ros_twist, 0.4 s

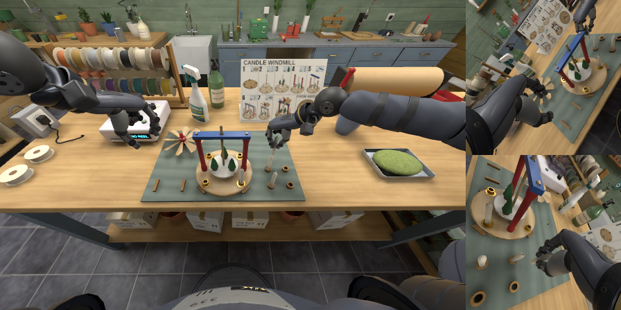R 527 -180 118, 1 -3 -100, 60 80 -2, 4, tips 15 36 124, 24 53 126, 7 56 125, -10 42 57, -22 42 52. L 430 201 260, 0 0 -100, -87 49 0, 39, tips 15 -20 125, 24 -74 125, 6 -74 126, -10 -40 66, -22 -39 60. Base. Head -3 49. Camera 129 -4 521, 66 -3 -75, -5 -100 0

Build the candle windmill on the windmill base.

right_twist: {linear: {x: 0.047, y: 0.224, z: -0.004}, angular: {x: -0.03, y: -0.01, z: 0.58}}
right_gripper: {position: 0.000}
right_thumb: {thumb_x: 0.000, thumb_y: 0.000, thumb_z: 0.000}
right_index: {index_x: 0.000, index_y: 0.000, index_z: 0.000}
right_middle: {middle_x: 0.000, middle_y: 0.000, middle_z: 0.000}
right_ring: {ring_x: 0.000, ring_y: 0.000, ring_z: 0.000}
right_little: {little_x: 0.000, little_y: 0.000, little_z: 0.000}
left_twist: {linear: {x: 0.000, y: 0.000, z: 0.000}, angular: {x: 0.00, y: 0.00, z: 0.00}}
left_gripper: {position: 0.039}
left_thumb: {thumb_x: 0.000, thumb_y: 0.000, thumb_z: 0.000}
left_index: {index_x: 0.000, index_y: 0.000, index_z: 0.000}
left_middle: {middle_x: 0.000, middle_y: 0.000, middle_z: 0.000}
left_ring: {ring_x: 0.000, ring_y: 0.000, ring_z: 0.000}
left_little: {little_x: 0.000, little_y: 0.000, little_z: 0.000}
cmd_vel: {linear: {x: 0.000, y: 0.000}, angular: {z: 0.000}}
head: {pan: 0.00, tilt: 0.00}
